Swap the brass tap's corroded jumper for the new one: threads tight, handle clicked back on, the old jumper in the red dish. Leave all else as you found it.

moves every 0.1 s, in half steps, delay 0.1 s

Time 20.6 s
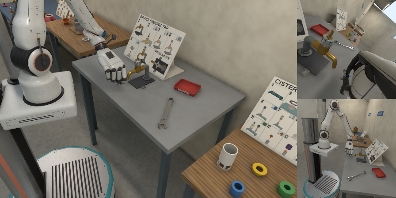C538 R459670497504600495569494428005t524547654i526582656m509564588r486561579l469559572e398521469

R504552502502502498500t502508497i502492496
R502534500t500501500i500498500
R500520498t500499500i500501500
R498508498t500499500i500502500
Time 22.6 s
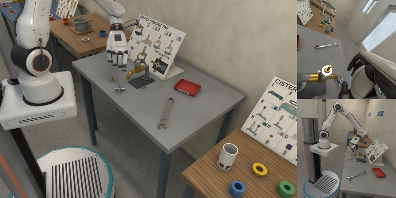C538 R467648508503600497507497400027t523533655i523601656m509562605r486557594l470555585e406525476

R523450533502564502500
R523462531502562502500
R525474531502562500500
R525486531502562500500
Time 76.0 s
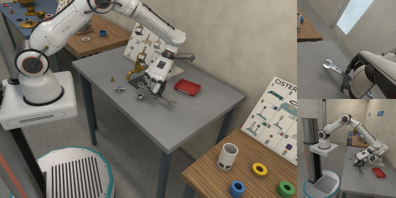C538 R512667472490599496453491412002t526551654i526585656m509564589r486561580l469560573e450553471

R485494530504438506500
R485494530504440506500
R485494532504440506500
R485494530506440506500
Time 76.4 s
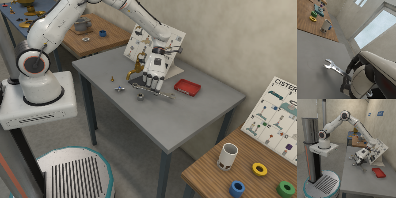C538 R509667479487599493498493400002t526551654i526585656m509564589r486561580l469560573e441545475

R485496528506442506500
R489508522504454506500
R492524518504468504500
R496534508502482502500t500515493i503483490
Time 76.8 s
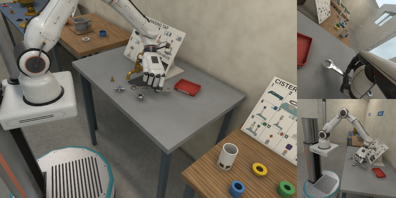C538 R506668484485598491536497407002t526551654i526585656m509564589r486561580l469560573e433539476

R496534502
R498522498502500498500
hold
hold
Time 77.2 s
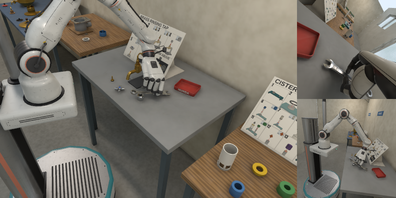C538 R506675485486599491541497409003t526551654i526585656m509564589r486561580l469560573e434541478

hold
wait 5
R500498498
R500502498
R500504498
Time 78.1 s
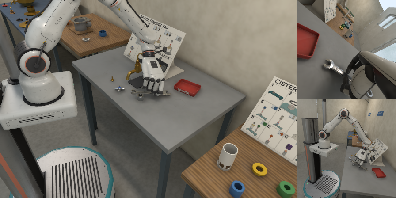C538 R506675485486599491541498409002t526551654i526585656m509564589r486561580l469560573e434540478

R498504498
R498504498
R498504498
R498504498
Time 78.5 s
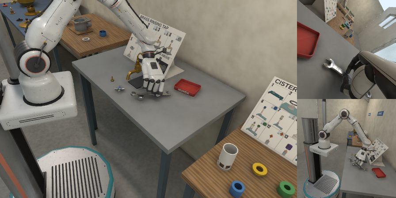C538 R506676485486599491541498409003t526551654i526585656m509564589r486561580l469560573e435541478

R498504498
R500506498500500502500
R498498498500500500500
R498498498500500500500
